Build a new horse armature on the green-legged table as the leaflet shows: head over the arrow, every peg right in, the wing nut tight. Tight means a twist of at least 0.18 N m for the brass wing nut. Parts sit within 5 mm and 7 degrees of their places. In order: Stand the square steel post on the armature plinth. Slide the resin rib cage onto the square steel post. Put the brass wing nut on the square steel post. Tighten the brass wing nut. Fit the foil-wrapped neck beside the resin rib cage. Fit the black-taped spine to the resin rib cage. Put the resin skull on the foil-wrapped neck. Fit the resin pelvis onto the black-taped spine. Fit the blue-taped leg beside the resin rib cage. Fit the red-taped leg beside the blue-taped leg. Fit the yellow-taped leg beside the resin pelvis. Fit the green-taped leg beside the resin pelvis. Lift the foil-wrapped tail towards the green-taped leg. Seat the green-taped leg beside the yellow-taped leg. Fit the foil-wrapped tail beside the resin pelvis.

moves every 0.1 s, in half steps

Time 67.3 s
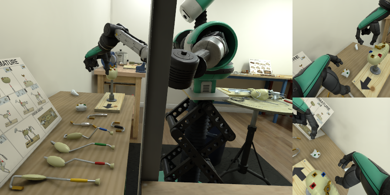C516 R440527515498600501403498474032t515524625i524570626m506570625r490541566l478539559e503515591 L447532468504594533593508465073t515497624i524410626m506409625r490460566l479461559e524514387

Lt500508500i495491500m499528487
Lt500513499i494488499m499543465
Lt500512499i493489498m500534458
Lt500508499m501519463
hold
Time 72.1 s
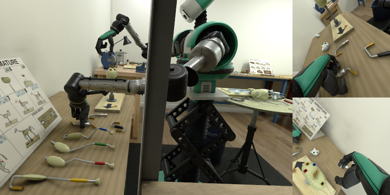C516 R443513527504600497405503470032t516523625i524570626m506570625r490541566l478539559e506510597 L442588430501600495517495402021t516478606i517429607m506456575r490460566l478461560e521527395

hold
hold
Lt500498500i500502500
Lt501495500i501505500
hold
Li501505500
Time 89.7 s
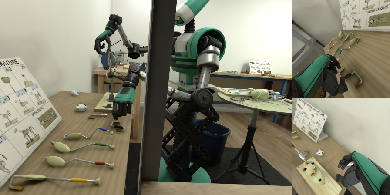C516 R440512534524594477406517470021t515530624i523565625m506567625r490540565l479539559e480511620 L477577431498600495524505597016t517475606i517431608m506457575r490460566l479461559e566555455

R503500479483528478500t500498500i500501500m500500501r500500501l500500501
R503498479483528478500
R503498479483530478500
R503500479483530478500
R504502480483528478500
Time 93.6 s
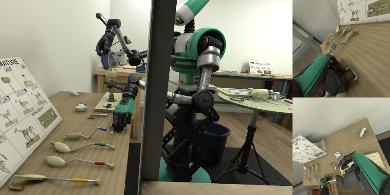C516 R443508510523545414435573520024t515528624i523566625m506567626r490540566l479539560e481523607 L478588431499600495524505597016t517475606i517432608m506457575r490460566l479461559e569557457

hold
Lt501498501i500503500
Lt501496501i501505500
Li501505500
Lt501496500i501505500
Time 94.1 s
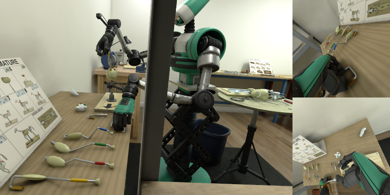C516 R443508510523545414435573520024t515528624i523566625m506567626r490540566l479539560e481523607 L478589431499600495524505597011t517472606i518435608m506457575r490460566l479461559e569557457

Li500505500
Li500505500
Lt500498501i500505500
Lt500497501i501505500
Lt500496501i501505500
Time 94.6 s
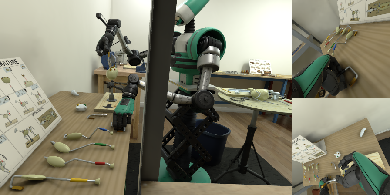C516 R443508510523545414435573520024t515528624i523566625m506567626r490540566l479539560e481523607 L478589431499600495524505597004t518468606i518442608m506457575r490460566l479461559e569557457

Lt500496500i501505500
Lt500500499i500502499m500500499
Lt500497498i500504497m500500498r500499498l500500499
Lt501494497i501506496m500500497r500500497l500500497
Lm500500497l501500497
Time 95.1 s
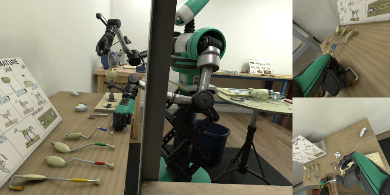C516 R443508510523545414435573520024t515528624i523566625m506567626r490540566l479539560e481523607 L478589431499600496524505597001t517466606i519445608m506456573r490460565l479461558e569558457

Lt501493498i501507497m500500497r500500497
Lm500500497r500500497l501499498
Lm500500497l500500498
Lt501494497m500500497r500500497l500500498
Lm500500497r500500497l500500498
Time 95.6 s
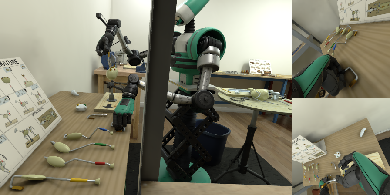C516 R443508510523545414435573520024t515528624i523566625m506567626r490540566l479539560e481523607 L478589431499600495524505597000t518466606i519445608m506456568r490460561l479461555e569558457

hold
R503498500498500504500 Lm500500497r500499497l500499498
R505492493498498515500
R507484483497496527500
R506476476497494535500 Lm500499498r499499499l500499499
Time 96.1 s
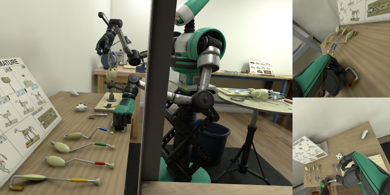C516 R443506508520546413428567519024t515528624i523566625m506567626r490540566l479539560e481523607 L478589431499600495524505597000t518466606i519445608m507456565r491459557l479460552e569558457

R507472472496492538500
R509474474496492541500
R510474472495492542500 Lr500498499
R509474474495492542500
R509472474496492541500
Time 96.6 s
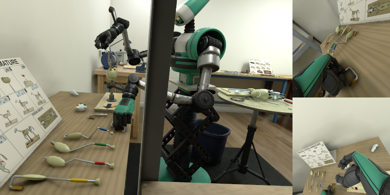C516 R444499501509549413408538511024t515528624i523566625m506567626r490540566l479539560e481522606 L478589431499600495524505597001t518466606i519445608m507455563r490457556l478459551e569558457

R509472474496494541500
R509474471493494541500
R507476472493492541500e497492484
R509476474495492542500
R507474475495492542500
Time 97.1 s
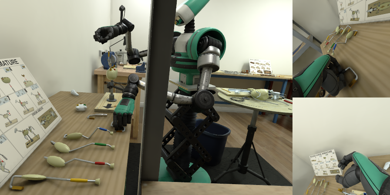C516 R445492493497547412400503505024t515528624i523566625m506567626r490540566l479539560e480521606 L478589431499600495524505597001t518466606i519445608m507455563r490457556l478459551e569557457

R509474474495492539500
R507474472495492539500
R507476475496492541500
R508480479496492541500
R508484485496492541500e499498490
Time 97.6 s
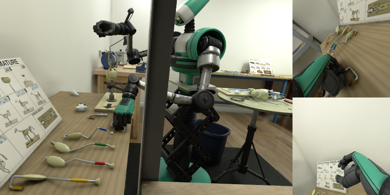C516 R447485485487542410406467498024t515528624i523566625m506567626r490540566l479539560e480521604 L478589431499600495524505597001t518466606i519445608m507455563r490457556l478459551e569557457

R510490491496490541500e499498496
R510492496499488541500
R511496498501488540500
R510496499501488540500
R513496499501488540500
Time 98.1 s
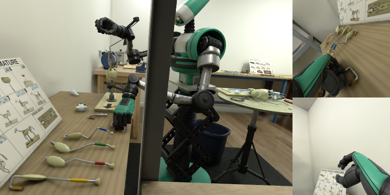C516 R449483483482537409424436489024t515528624i523566625m506567626r490540566l479539560e481522608 L478589431499600495524505597001t518466606i519445608m507455563r490457556l478459551e569558457

R511498501501488540500
R511498501501488540500
R510498499501486540500
R510496499501486540500
R510496499501488540500
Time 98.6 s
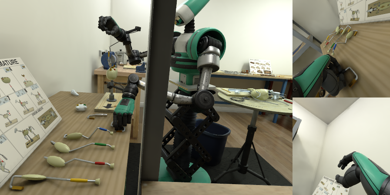C516 R451481482480532407452414481024t515528624i523566625m506567626r490540566l479539560e481523611 L478589431499600495524505597001t518466606i519445608m507455563r490457556l478459551e569558457

R511496501501488540500
R511496501501488540500
R511498501501486540500
R511500501502486538500
R513502502505486539500
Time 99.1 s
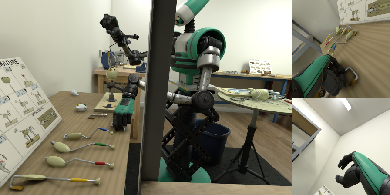C516 R454480481480526406487404476024t515528624i523566625m506567626r490540566l479539560e482524611 L478589431499600495524505597001t518466606i519445608m507455563r490457556l478459551e569558457

R512506505508488539500 L501500504
R514510506512488537500 L501498504
R515512508515488538500 L500488503i501508496
R515512511516488536500 L501472501e495488486
R516516512516488536500 L501458507503502500500
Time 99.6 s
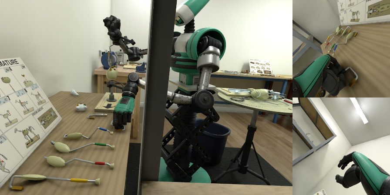C516 R457482481480530407522409466024t515528624i523566625m506567626r490540566l479539560e480516614 L478586431500600495524505597001t518466606i519445608m507455563r490457556l478459551e568557456

R518516511518488535500e489458497 L499452514505506503500
R518516511518488535500 L496454525511510506500
R516516509518488535500 L492460534516516509500
R518516511518488538500 L489466542523520511500
R518516511518488538500 L488472546525522513500
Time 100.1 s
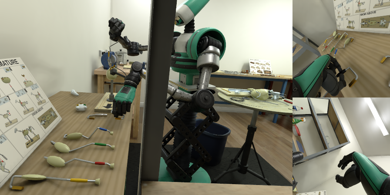C516 R461486483478538410552427457024t515528624i523566625m506567626r490540566l479539560e478507617 L476575437494600507534495594001t518466606i519445608m507455563r490457556l478459551e568556455

R518514511518488535500 L487476549525522513500
R516516509518488535500 L486478547525522513500
R516516509518488535500 L485478546525522513500
R518516511518488538500 L485478546525522513500
R519514510518490538500 L486480547525522513500
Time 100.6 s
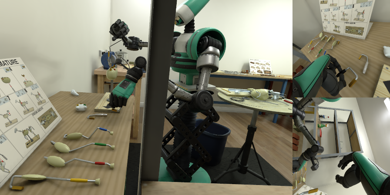C516 R465490485474544414576455454024t515528624i523566625m506567626r490540566l479539560e478497618 L472569450487594531552480583001t518466606i519445608m507455563r490457556l478459551e567558458

R519516510518490535500 L486482542523520511500
R519516510518488535500 L490486533519516510500
R519516510518488535500 L493490525514512506500
R519516510518488535500 L496496517507506505500
R518516511518488535500 L500498508
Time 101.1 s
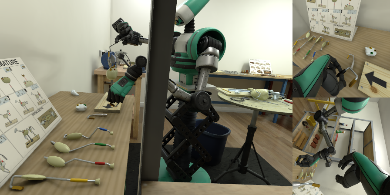C516 R469494486467548419590489457024t515528624i523566625m506567626r490540566l479539560e478488618 L469566457485587546564473572001t518466606i519445608m507455563r490457556l478459551e566559461

R518516511518488538500
R518516511518488538500
R519516510518490535500
R518516508518490535500
R519518510519488536500
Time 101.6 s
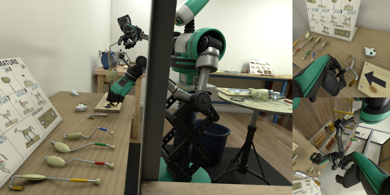C516 R473498488459548423591524467024t515528624i523566625m506567626r490540566l479539560e479478616 L469566458485587546564473572001t518466606i519445608m507455563r490457556l478459551e566559461

R518518511518488538500
R518516511516488536500
R518516511518490535500
R518520508518488535500
R515526505518486535500
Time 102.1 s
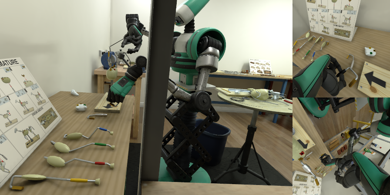C516 R477503489451545425581556482024t515528624i523566625m506567626r490540566l479539560e482469613 L469566458485587546564473572001t518466606i519445608m507455563r490457556l478459551e566559461

R511536501518484535500
R506542497517484533500
R506550495518482532500
R505554493518480532500 Lt500494498i502508495
R503554492518478532500
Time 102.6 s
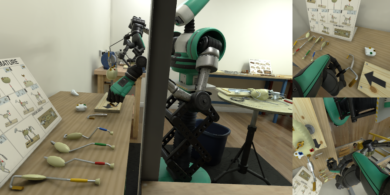C516 R478514488450543425561579504024t515528624i523566625m506567626r490540566l479539560e483465605 L469566458485587546564473572001t518466606i519445608m507455563r490457556l478459551e566559461

R502556490518478532500e505488439
R500556492518480532500
R500556492517480531500
R503556492517480531500
R503556492518480532500
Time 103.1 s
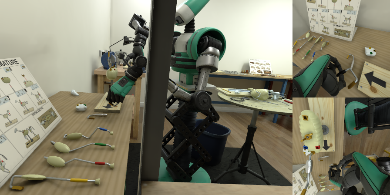C516 R478528484452541422535590526024t515528624i523566625m506567626r490540566l479539560e484463594 L469566458485587546564473572001t517466606i520445608m507455563r490457556l478459551e567559461

R502554490518480532500
R502554490518480532500
R502556490518478532500
R501558489518478532500
R497556484517482528500e508534431
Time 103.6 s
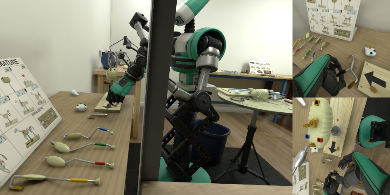C516 R478542480455540420502590544024t515528624i523566625m506567626r490540566l479539560e487463580 L469566458485587546564473572001t517466606i520445608m507455563r490457556l478459551e567559461

R493550477513486523500e499550442
R491536481509490516500e495552456
R496518493e499532472
Re502512485
hold
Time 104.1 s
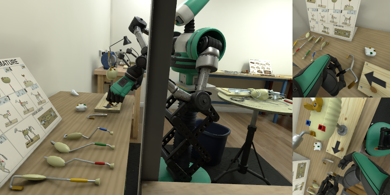C516 R476550476456541420488586550024t515528624i523566625m506567626r490540566l479539560e486470573 L469566457485587546564473572001t517466606i520445608m507455563r490457556l478459551e566559461

hold
R500504494499502501500
R498510486497506505500t500502500i500498500m500497499e503530468 Lt502494497
R497518476495508507500i500499500m500498499r500500499l500500499e501548462
R496522469495510507500t500507499i500497500m500496499r500500498l500500498e501560456
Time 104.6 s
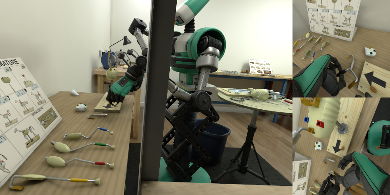C516 R476551473453538421488586549021t515529624i523565625m506565625r490540566l479539560e486474570 L469565458485587546564473572001t517466606i520445608m507455563r490457556l478459551e567559461

R493522471497508505500t500499500i500501500m500501500r499500500l501500500e505558458
R490514477498504504500t500503500i500498500m500498500r500500499l501500500e506546468 Le500494492
R492510485t500499501m500499501r500500501e504536478
R495506491499500501500t500503500m500499500e504530483
Rt500499500e504522486
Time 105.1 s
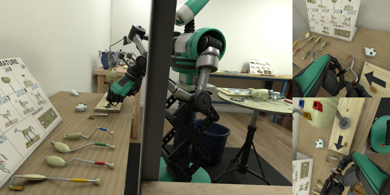C516 R473554467449536422487587548016t515532624i523563625m506563625r490540566l479539559e486484566 L469566458485587546564473572001t518466606i520445608m507455563r490457556l478459551e567559460

hold
hold
hold
Rt500502500i500498500m500498500
Rt500504500i500496500m500496500
Ri500496500
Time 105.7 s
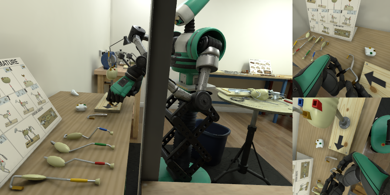C516 R473554467449536422487587548013t515533624i523560625m506561625r490540566l479539559e486484566 L469566458485587546564473572001t518466606i520445608m507455563r490457556l478459551e567559460

Rt500504500i500496500m500496500
Rt500503500i500495500m500496500
Rt500503500m500496500
Rt500503500i500495500m500496500
Rt500502500i500498500m500496500
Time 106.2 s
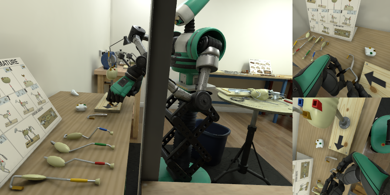C516 R473554467449536422487587548004t515536624i524555626m506556625r490540566l479539559e486484566 L469566458485587546564473572001t518466606i520445608m507455563r490457556l478459551e567559460

Rt500501500m499500500
Rt500506498i499497499m500499499r500500499
Rt501511496i499495498m500497498r500500497l500500498
Rt501513495i499494497m500495497
Rr500500497l501500497
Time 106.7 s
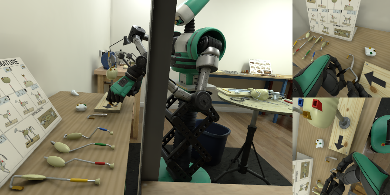C516 R473554467449536422487587548002t515538624i524554625m506555625r490540563l479539557e486484566 L469566458485587546564473572001t518466606i520445608m507455563r490457556l478459551e567559460

Ri498493497m499494497r500500497
Rl501501498
Rr500500497l500500498
Ri499493498r500500497l500500498 Lt502493497i500507496
hold
Rr500501497l500501498 Lt501497498i500504498
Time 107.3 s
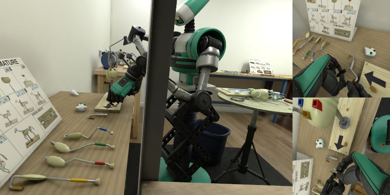C516 R473554467449536422487587548002t515538624i524554626m506555624r490540559l479540554e486484566 L469566458485587546564473572001t518466606i519445608m507455563r490457556l478459551e567559460

Lt499500500i501500500
Rt501510498i498494498m500496499l500501498 Lt500501500i501499500
Rt500508498i499495498m500497499r499501499 Lt500502500i500499500
Rl500501499 Lt500503499i500498499
Rr499501499l500501499 Lt500503500i500497500
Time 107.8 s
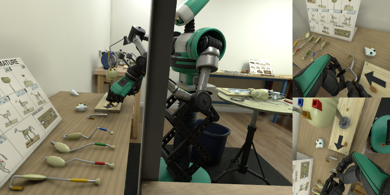C516 R473554467449536422487587548002t515537624i524554625m506555625r490541557l478541551e486484566 L469566458485587546564473572005t517469606i519442608m507455563r490457556l478459551e567559460

Rt501508497m500496498r500502499 Lt500504500i500496500
Lt500501500i500495500m500501502r500501502l500501502
Lt500499500i499497500m500501506r500502504
Lr500501503
Lr500500503l500500502
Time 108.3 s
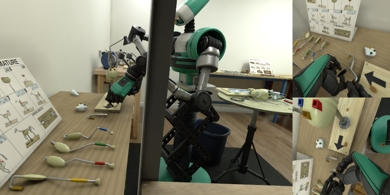C516 R473554467449536422487587548002t515537624i524553625m506555625r490543556l478542551e486484566 L469566458485587546564473572008t517469606i518438608m507456568r490459559l478460553e567559460

Lr500500502
L504496502
L507490496l501500501
R503498506499500499500 L513480488m500500501r500501501
R502492511499500496500e496514504 L518468478501500501500m500500503r500500502l500500502
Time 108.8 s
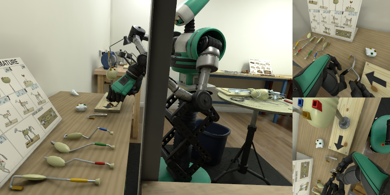C516 R473554467449536422488587548002t515537624i524553625m506555625r490543556l478542551e485484566 L471563456485587546564473572008t517469606i518437608m506456569r490459561l479460555e567558459

R503482521495500488500e484516525 L523458474505500503500m500500504r500500502
R502472533493500480500e478514541 L521450476511498506500r500500502
R503458543490498471500e474504561 L518444481518496511500m500500502r500500502l500500502
R504448553489498467500 L514440485525496516500r500500502
R505444557486498464500t502511497i498495498m500495498 L512442489529496517500m500500501r500500502
